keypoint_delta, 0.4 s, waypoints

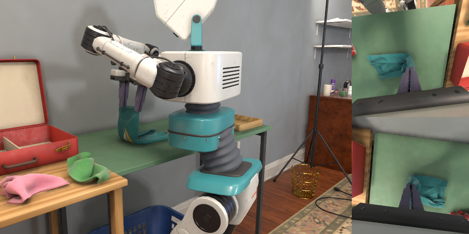R -254 244 1455, -11 99 0, 73 8 68, 5. L -170 245 1362, -24 96 14, -72 -8 -69, 4. Base. Camera 421, 0 20 98, 100 0 0

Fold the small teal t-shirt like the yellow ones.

R514499512496499496503499503 L514498513502501501496501495 B500500500
